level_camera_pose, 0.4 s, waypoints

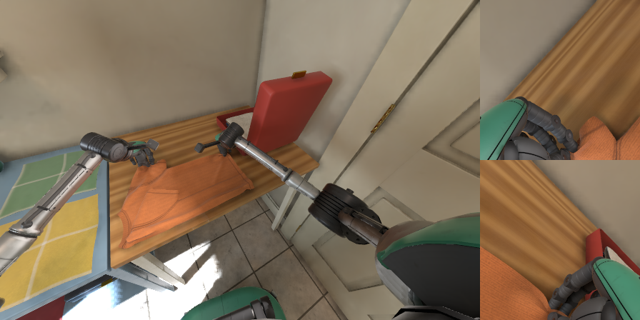R -47 477 503, 10 99 14, -38 -9 92, 0, tips 16 42 123, 22 57 126, 5 57 125, -12 51 122, -27 53 110. L -328 456 408, -1 100 6, 22 6 -97, 0, tips 16 -47 122, 28 -52 124, 4 -54 125, -13 -49 122, -28 -51 110. Base. Head -17 38. Camera 1280, 3 71 70, 100 -4 0
R488619376510599514462491592000t500500500i500500500m500500500r500500500l500500500 L418614352499600506522506403000t500500500i500500500m500500500r500500500l500500500 B500500500 E500500

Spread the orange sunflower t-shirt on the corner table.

R489617375508598519461486591000t500511496i498490496m500495498r500499500l500499500 L420608348498600509525509404000t504475486i492514493m501509496 E501500
